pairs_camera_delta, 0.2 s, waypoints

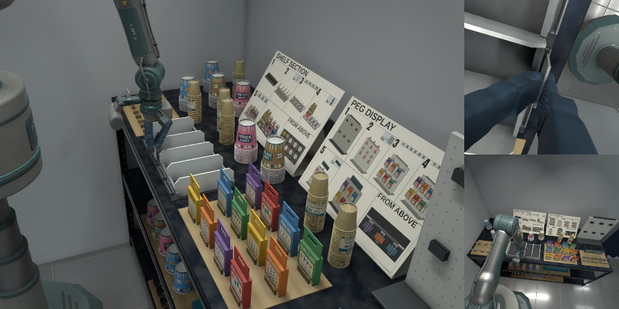R -252 -25 1393, -7 82 57, -92 16 -35, 2. Base. Camera 746, 2 -86 -51

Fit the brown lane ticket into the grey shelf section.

position x=+1 y=+10 z=+7 rotation rx=-0.2 ry=-0.2 rz=-0.5 grip=-2 | base forward=+0 left=+0 turn_left=+0.0
